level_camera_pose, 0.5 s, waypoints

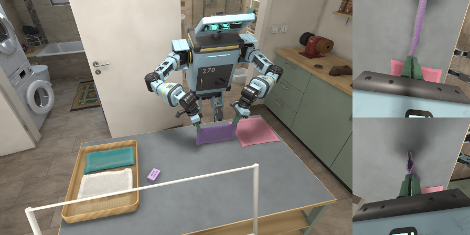R 101 777 923, 31 95 1, -18 4 98, 5. L 319 777 960, -30 95 -9, -16 4 99, 4. Base. Camera 910, -3 60 80, 100 4 0
R525694481531595501482504598005 L580694490470595491484504599004 B500500500

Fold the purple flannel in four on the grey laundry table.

R525699484534592479483528595006 L578699494473592470484527595000 B500499500
